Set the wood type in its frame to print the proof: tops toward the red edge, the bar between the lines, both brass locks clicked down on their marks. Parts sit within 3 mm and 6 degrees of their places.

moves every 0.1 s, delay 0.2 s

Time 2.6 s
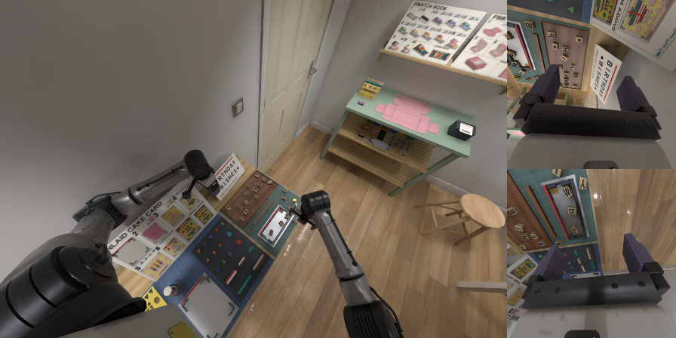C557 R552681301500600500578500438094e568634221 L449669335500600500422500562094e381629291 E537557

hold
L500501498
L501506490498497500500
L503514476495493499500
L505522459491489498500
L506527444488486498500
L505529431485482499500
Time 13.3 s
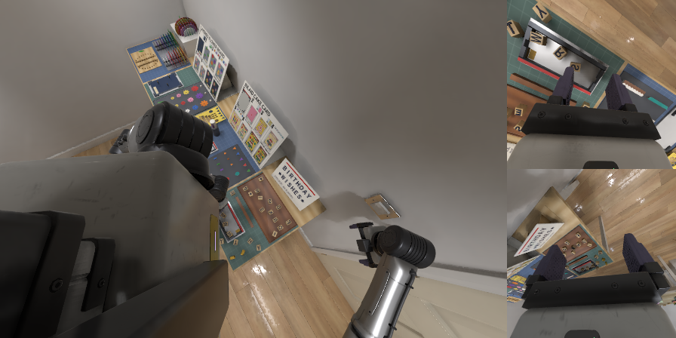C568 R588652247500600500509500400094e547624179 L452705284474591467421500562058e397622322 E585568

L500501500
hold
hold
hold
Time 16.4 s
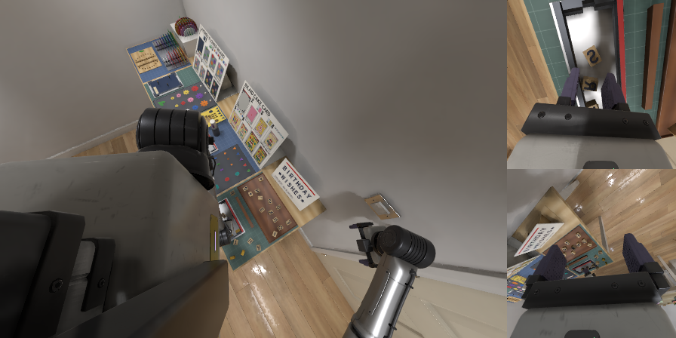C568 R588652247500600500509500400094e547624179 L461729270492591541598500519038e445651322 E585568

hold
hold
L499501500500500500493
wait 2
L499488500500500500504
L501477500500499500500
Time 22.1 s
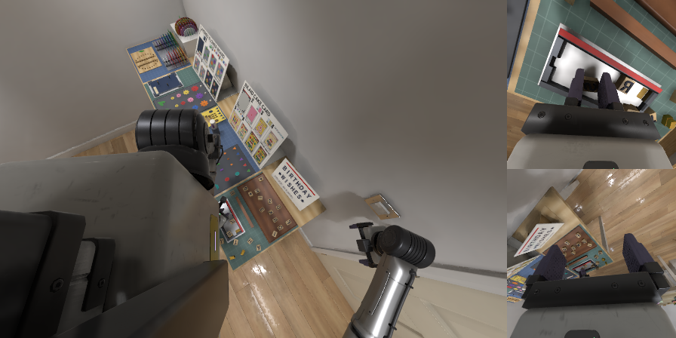C568 R588652247500600500509500400094e547624179 L460730281527591532577500436025e453647337 E585568

L500500500500500500493
L500500500500500500504
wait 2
L500488500
L500477500500501500500
L500477500500508500500
L500484499500518500500e511495511
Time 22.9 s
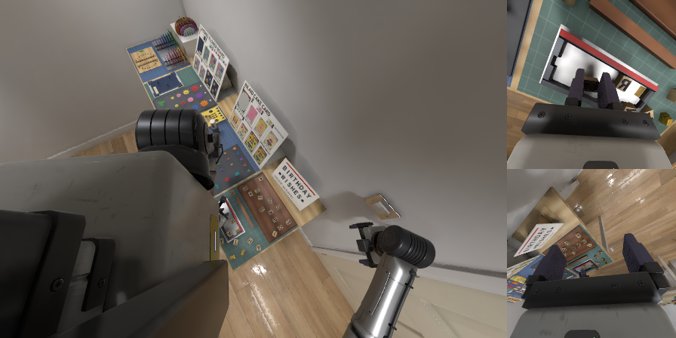C568 R588652247500600500509500400094e547624179 L461725281527591532576500436025e453645339 E585568

L501492497500533500500
L501497496500545500500
L499500495500550500500
L497500496500551500500
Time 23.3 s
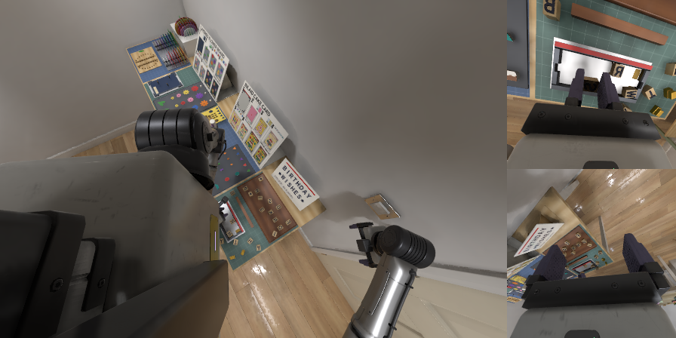C568 R588652247500600500509500400094e547624179 L461721280536591521549500413025e457644342 E585568

L496500495500551500500e530491512
L495500495500551500500e530490511
L494500495500551500500e520488514
L492500496500549501500e510486516
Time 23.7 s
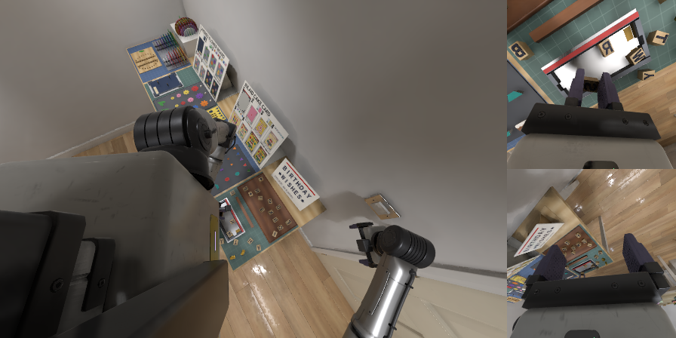C568 R588652247500600500509500400094e547624179 L459721278541591490476500403025e468640348 E585568

L492502497499541501500e504488514
L495504498499530500500e505493508
L497505499500519500500e507498502
L499504499500510500500
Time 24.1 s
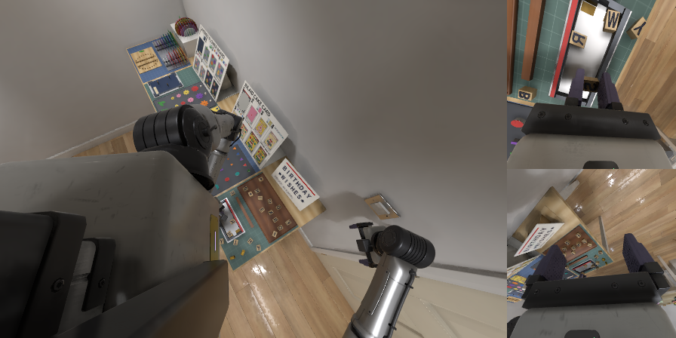C568 R588653247500600500509500400094e547624179 L457722277526591467422500437025e474635353 E585568

hold
L499501500
hold
hold
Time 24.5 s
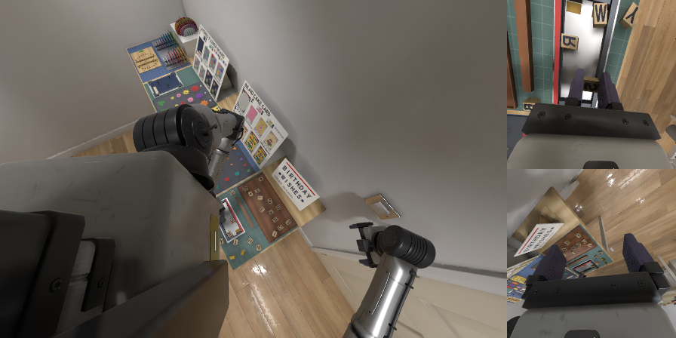C568 R588652247500600500509500400094e547624179 L456723276522591464414500449025e476635354 E585568

L497505505e491499503
L494510509e484498505
L494512509e487500502
L498512505e494502498
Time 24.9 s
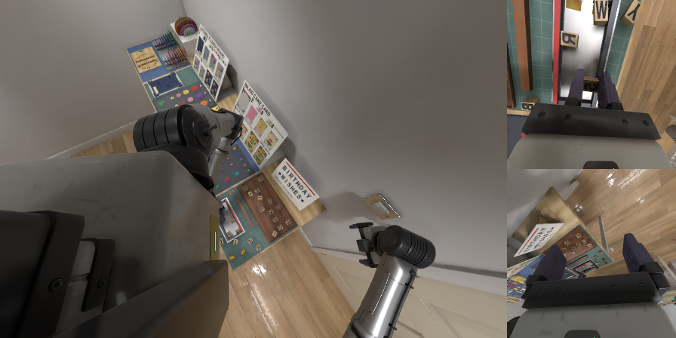C568 R588652247500600500509500400094e547624179 L455724278522591464414500448025e474635354 E585568

L500511502
L499509501500500500515
L499505500500500500510
hold
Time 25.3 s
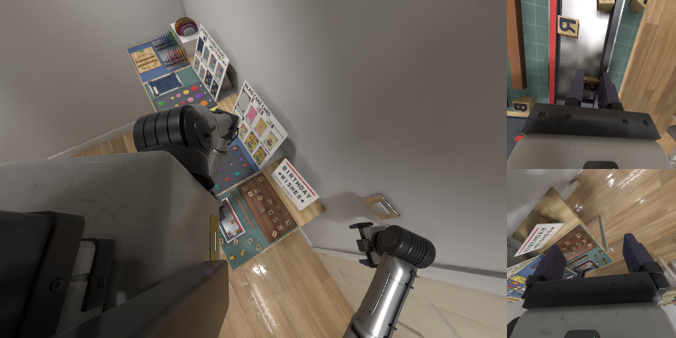C568 R588652247500600500509500400094e547624179 L454729280522591464414500448025e471635354 E585568

hold
hold
L500500500
hold
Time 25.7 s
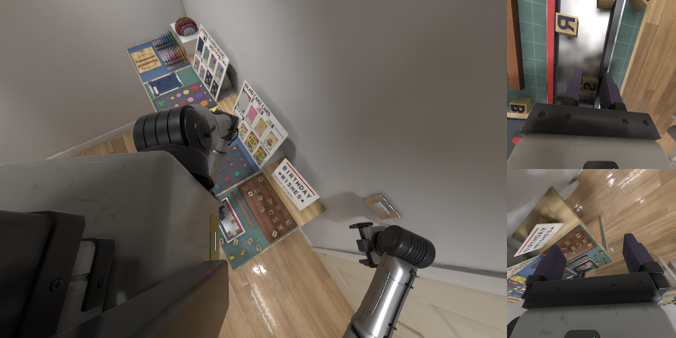C568 R588652247500600500509500400094e547624179 L454730280522591464414500448035e471636353 E585568

hold
L500491500
L501483499500498500504
L506483494500486500500
L512489487500472500500
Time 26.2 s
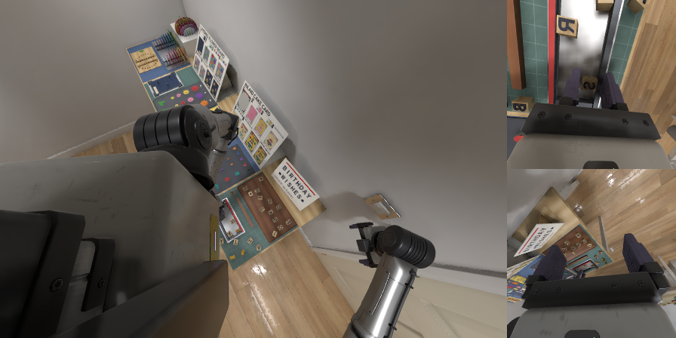C568 R588652247500600500509500400094e547624179 L454727280522591464415500448035e471635354 E585568

L517494479500458500500
L521498476500448500500
L520500475500444500500e471525464
L519500476500443500500e473525458
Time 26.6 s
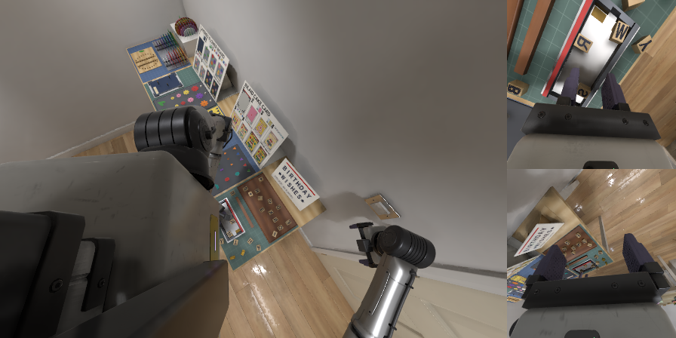C568 R588652247500600500509500400094e547624179 L460723273536591478447500415039e464637352 E585568

L518500476501443499500e473523454
L515501477501445500500
L511502481500455500500
L508504486500466500500
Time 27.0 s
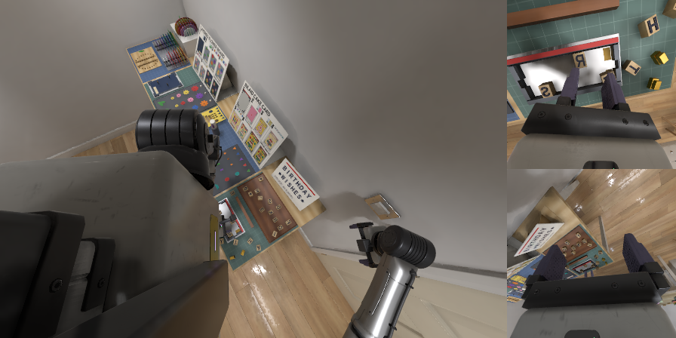C568 R588652247500600500509500400094e547624179 L468723263540591512528500404039e452647335 E585568

L504506492501479500500
L502506495501490500500
hold
L501501500500499500500
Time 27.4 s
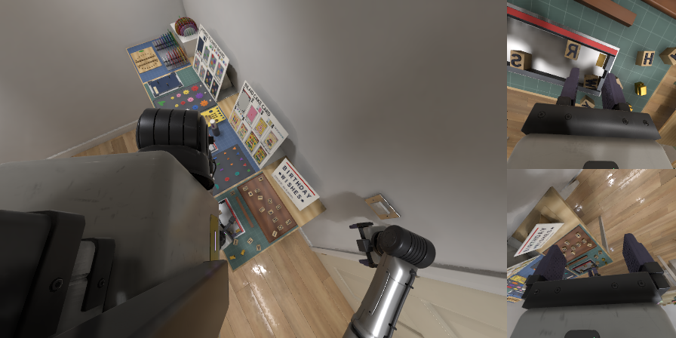C568 R588652247500600500509500400094e547624179 L470725258531591528567501426039e446652320 E585568

hold
hold
L500507500
L499513500500500499481
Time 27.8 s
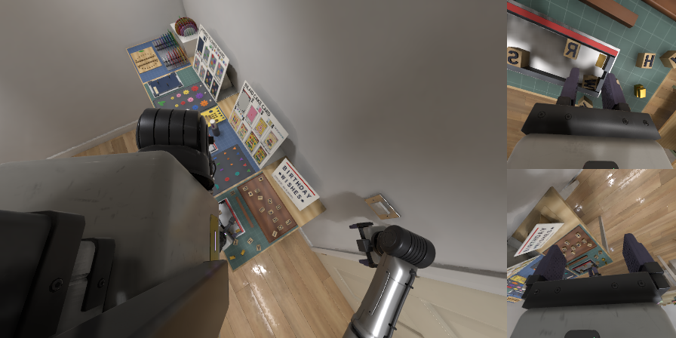C568 R588652247500600500509500400094e547624179 L471726258530591529568501426039e446652319 E585568

L500512500
L500506500
hold
L500501500
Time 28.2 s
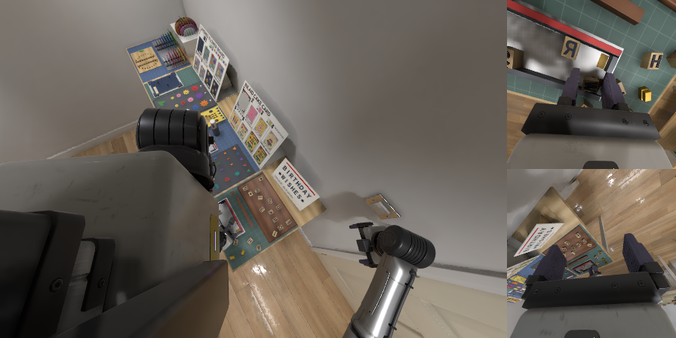C568 R588652247500600500509500400094e547624179 L471730258531591529568500426032e446653318 E585568

hold
hold
L500500500500500500493
L500500500500500500504
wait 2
L500488500
L500477500500499500500
L499477501500493500500
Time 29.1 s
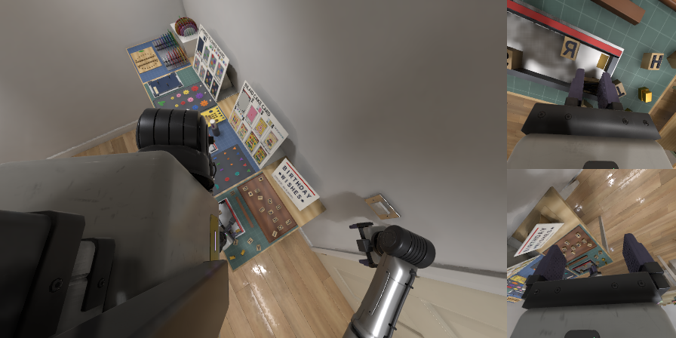C568 R588652247500600500509500400094e547624179 L471730258531591529568500426025e446653318 E585568

L499484502500484500500
L498492502500470500500
L496497503500460500500
L494500502500455500500
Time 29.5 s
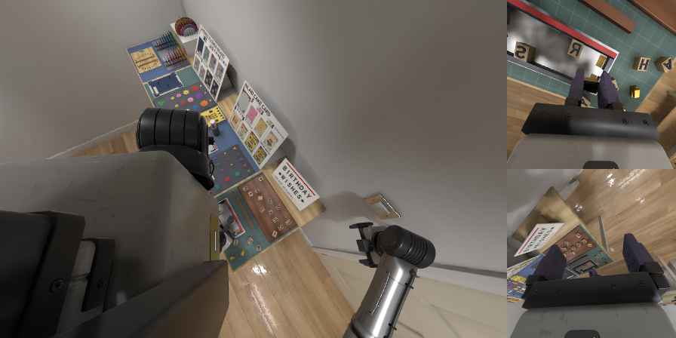C568 R588652247500600500509500400094e547624179 L470722258528591532576500434025e443652319 E585568

L494500502501454500500
L495500501501454500500
L495500499500456500500e484498479
L495502499500463500500
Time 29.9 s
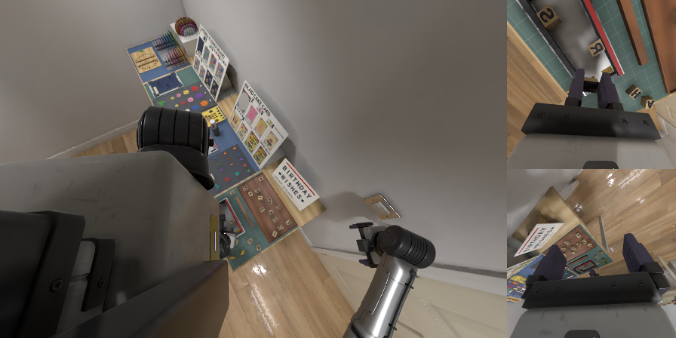C568 R588652247500600500509500400094e547624179 L468721259504591542600500492025e434652310 E585568

L497504499500473500500
L498505499500484500500
L499504500500492500500
L500502500
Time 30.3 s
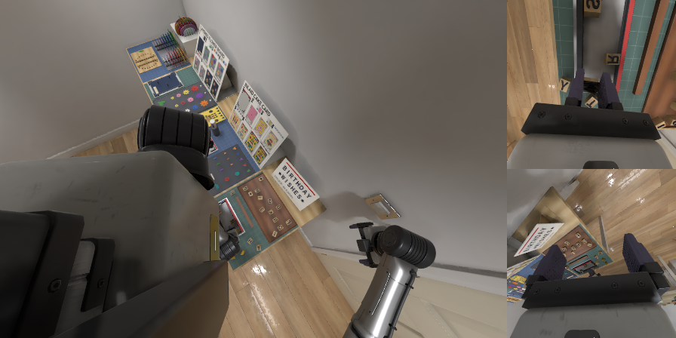C568 R588652247500600500509500400094e547624179 L467722259481591538589500545025e429651302 E585568

hold
L501500500500500500500
L500500500
L499501501
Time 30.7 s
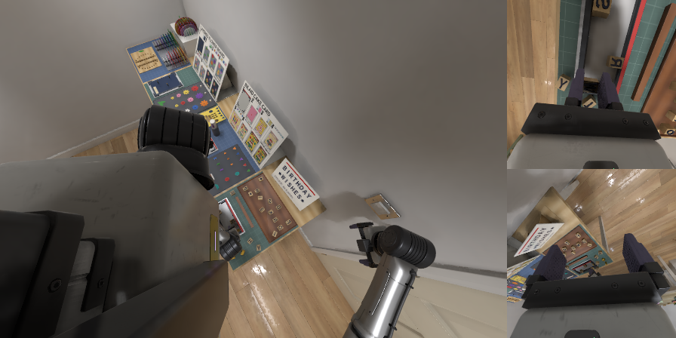C568 R588652247500600500509500400094e547624179 L466723259478591536586500551025e428650300 E585568

L496505505
L494510510
L495512509
L498512504
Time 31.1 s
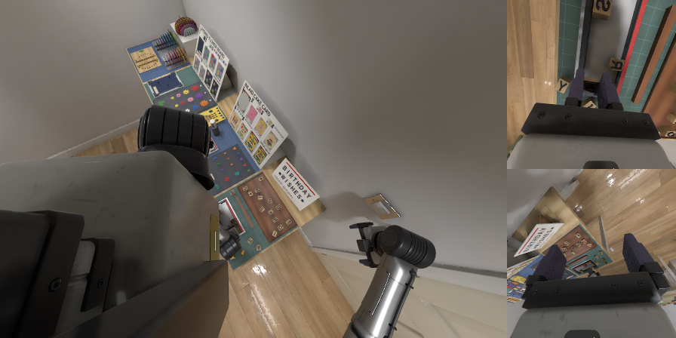C568 R588652247500600500509500400094e547624179 L465724260478591536586500551025e428650301 E585568

L500511501
L499509501500500500514
L499505501500500500510
hold
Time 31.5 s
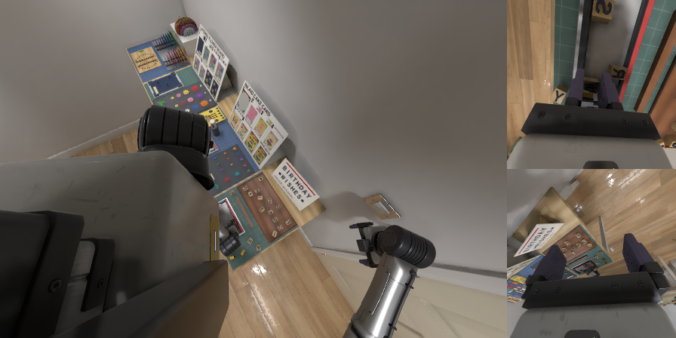C568 R588652247500600500509500400094e547624179 L464729262478591537586500551025e428650302 E585568

hold
hold
hold
hold
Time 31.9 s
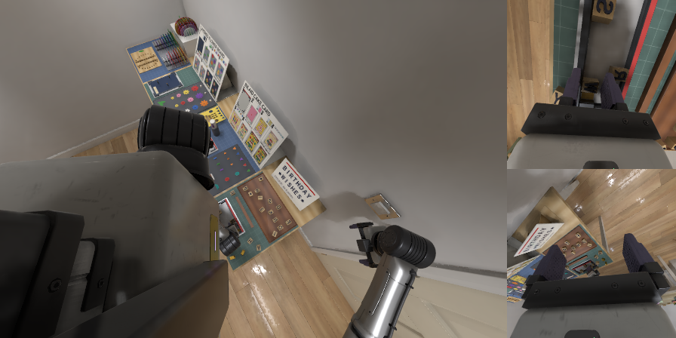C568 R588652247500600500509500400094e547624179 L464730262478591536586500551035e428650302 E585568

hold
L500491500
L502483502499500499496
L510484514494500497500
L521490528489500494500
L532497542483501490506
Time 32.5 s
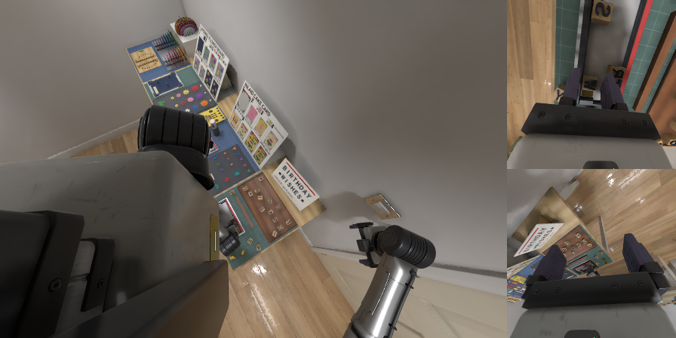C568 R588652247500600500509500400094e547624179 L465726262479591536586500551035e427650303 E585568

L538502547480501488500
L535502543482501489500
L527501532486501491500
L515502517491500495500
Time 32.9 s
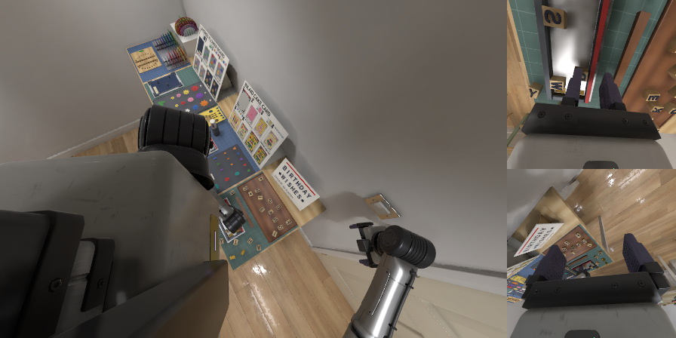C568 R588652247500600500509500400094e547624179 L476724278491598515586501551031e427645323 E585568

L508503509495500497500
L503503503
hold
hold
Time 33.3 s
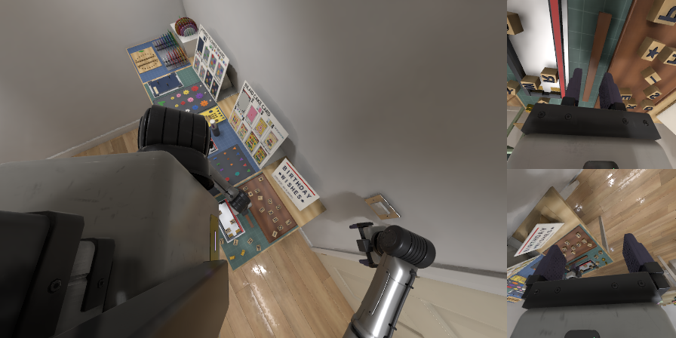C568 R588652247500600500509500400094e547624179 L485725287500600500587500550031e429641334 E585568

L500500500
hold
L500503499
L500508498
L500519498
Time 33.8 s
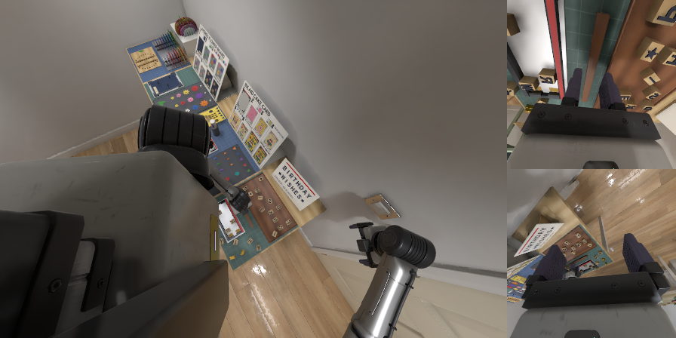C568 R588652247500600500509500400094e547624179 L485726287500600500587500550031e429641334 E585568

L501528499500500500479
L501522500
L500510500
hold
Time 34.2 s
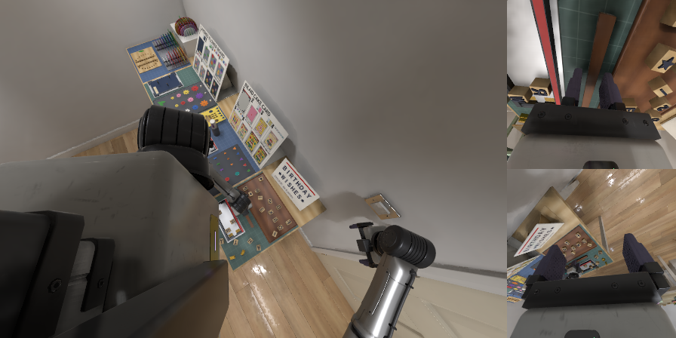C568 R588652247500600500509500400094e547624179 L485734287500600500587500550031e431643331 E585568

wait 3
L500500500500500500494
hold
L500500500500500500504
hold
hold
L500488500
L499477499
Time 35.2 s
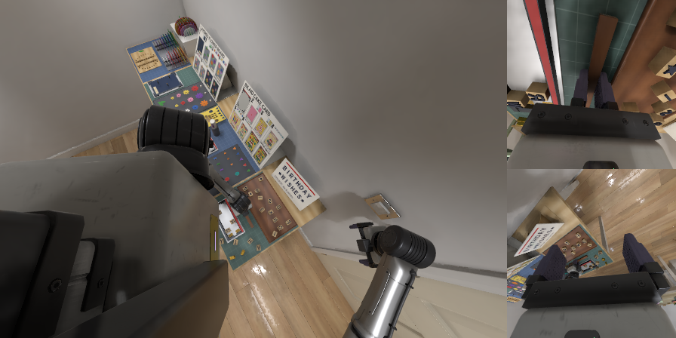C568 R588652247500600500509500400094e547624179 L485736287500600500587500550015e432644330 E585568

L491475497
L480480492
L465489485500499500500
L455497481
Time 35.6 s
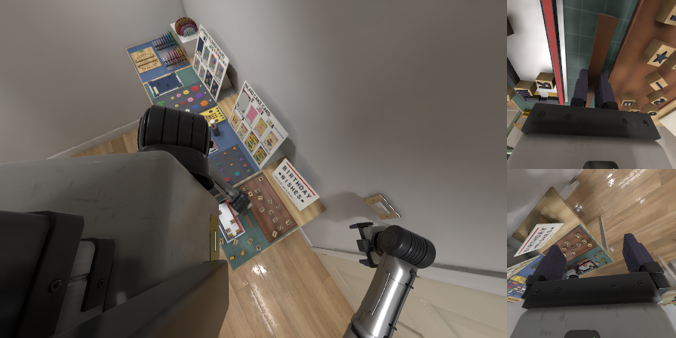C568 R588652247500600500509500400094e547624179 L484728286500600500587500550015e429642333 E585568

L457501481500499500500
L468503487
L482504492
L490504496
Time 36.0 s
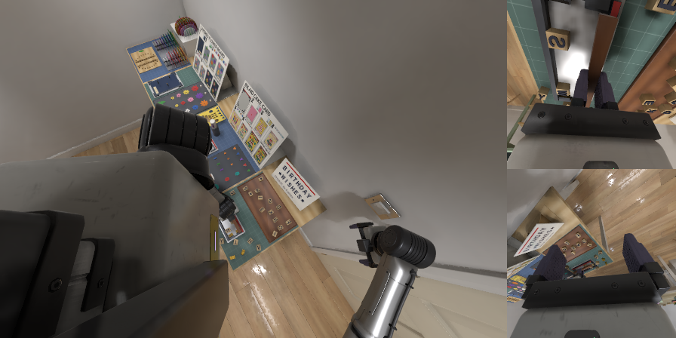C568 R588652247500600500509500400094e547624179 L467725279500600500586500551015e419637330 E585568

hold
L499501500
hold
hold
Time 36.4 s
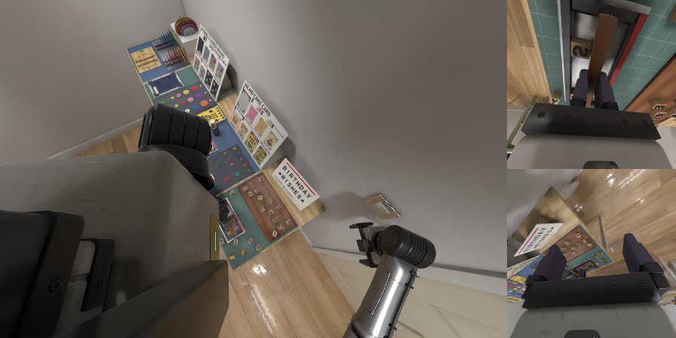C568 R588652247500600500509500400094e547624179 L462727277500600500586500551015e416636328 E585568

L500505500
L500510501
L500511500
L500508500500499501500
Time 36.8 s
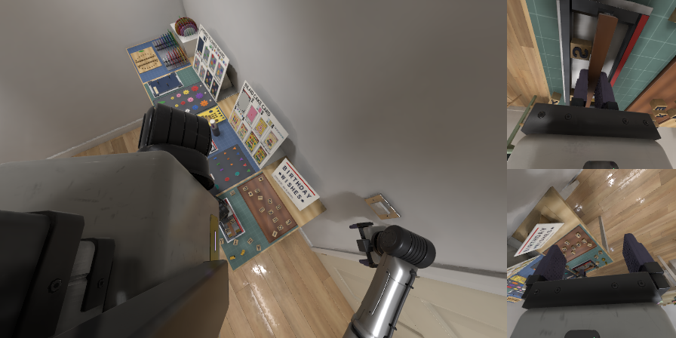C568 R588652247500600500509500400094e547624179 L462729277500600500586500551015e416637328 E585568

L500506500
L501505500500500500500
L500507500
L500508500
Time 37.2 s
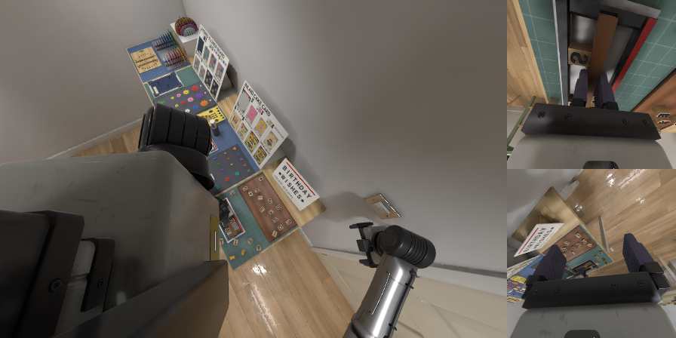C568 R588652247500600500509500400094e547624179 L462732277499600500586501552015e417638326 E585568

L500506500
hold
hold
L500500500500500500514
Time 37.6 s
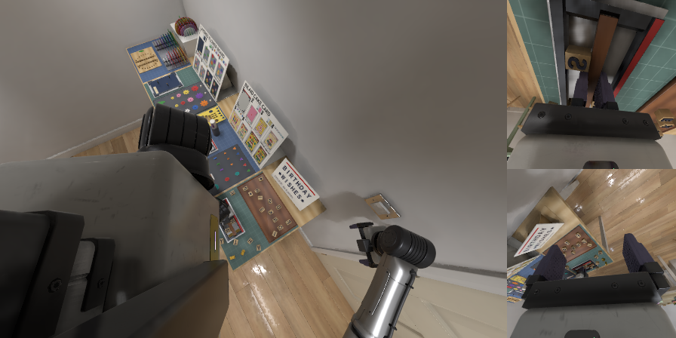C568 R588652247500600500509500400094e547624179 L462735277500600500586500552015e418639325 E585568

L500500500500500500512
hold
hold
hold
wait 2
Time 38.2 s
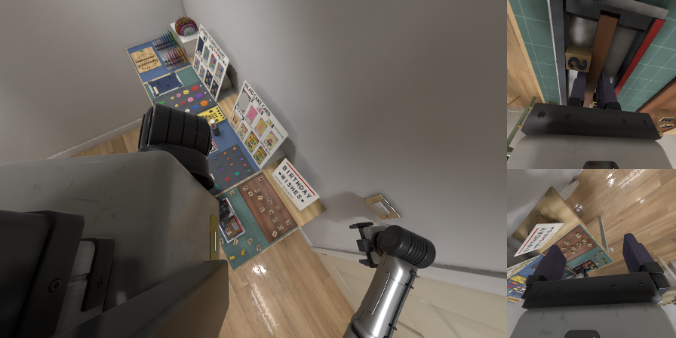C568 R588652247500600500509500400094e547624179 L462735277500600500586500552025e418639325 E585568

hold
L500486500
L500474499500502500512
L500475497502509501500
L501484492504519502500
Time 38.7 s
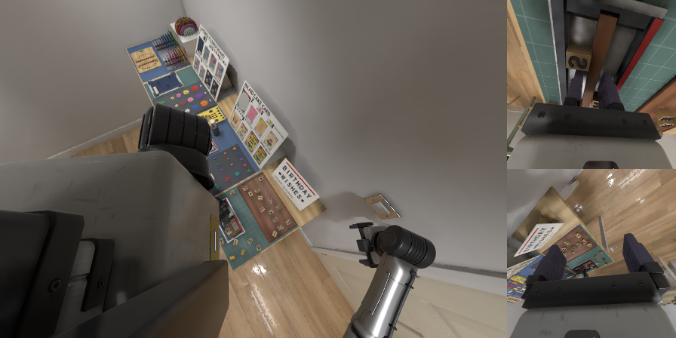C568 R588652247500600500509500400094e547624179 L462733277500600500586500552027e417638326 E585568

L502491485507534502500
L502496480510546502500
L503498475512552500500
L503498473512553498500
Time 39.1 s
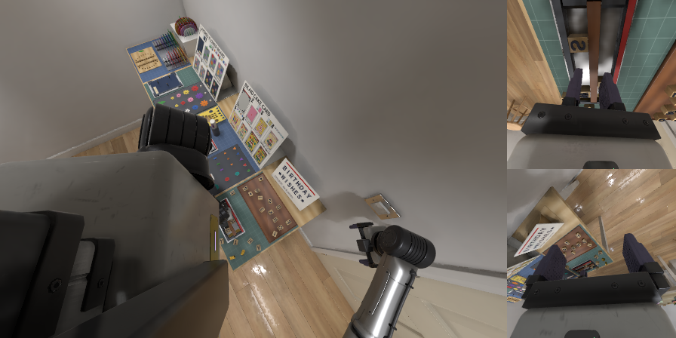C568 R588652247500600500509500400094e547624179 L462725274498600506597500525034e420639329 E585568

L501498472511553496500
L500498471510553494500
L499499470508553492500
L499499469507551491500
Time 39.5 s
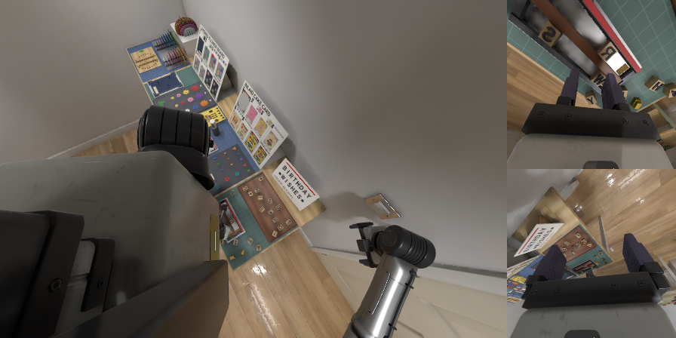C568 R588652247500600500509500400094e547624179 L463724263512597520587500450039e431646324 E585568

L498501475504542492500
L498503480502531494500
L498505489501519496500
L499505494500509498500
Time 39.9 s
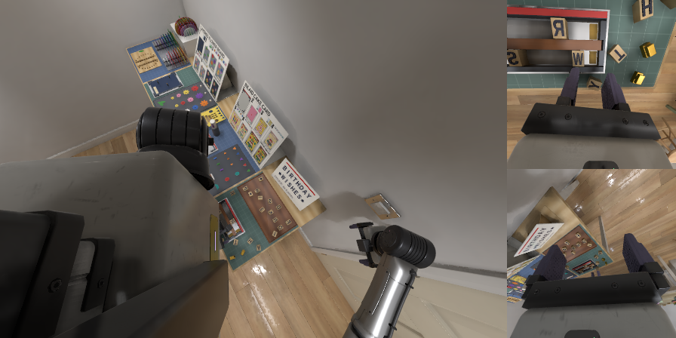C568 R588652247500600500509500400094e547624179 L462723250536592512532500405039e440651321 E585568

L500503498
L500502500500501500500
hold
hold
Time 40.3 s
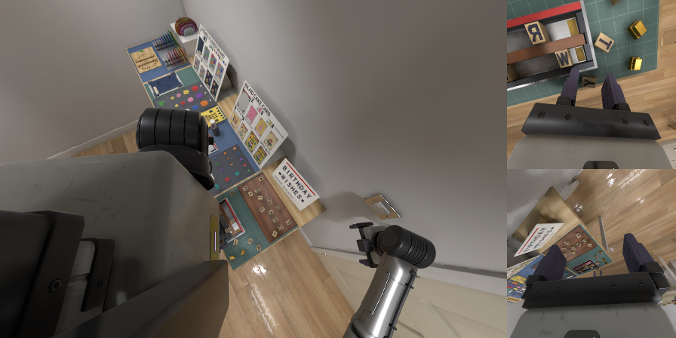C568 R588652247500600500509500400094e547624179 L462725247542591506514500401039e442651320 E585568

L500509501500499500500
L499517501500498500481
L499514501
L500506500
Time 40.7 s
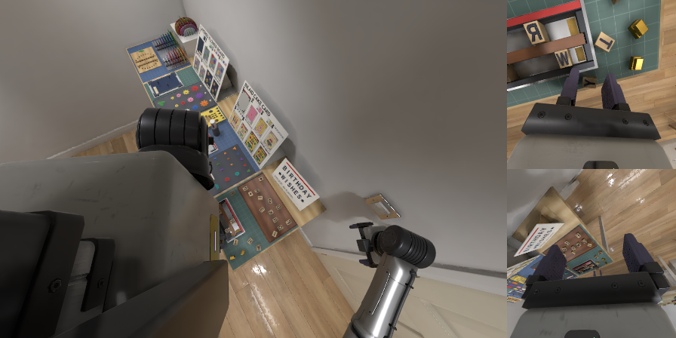C568 R588652247500600500509500400094e547624179 L462727247542591506513500401039e443652319 E585568

L500502500
L500501500
hold
hold
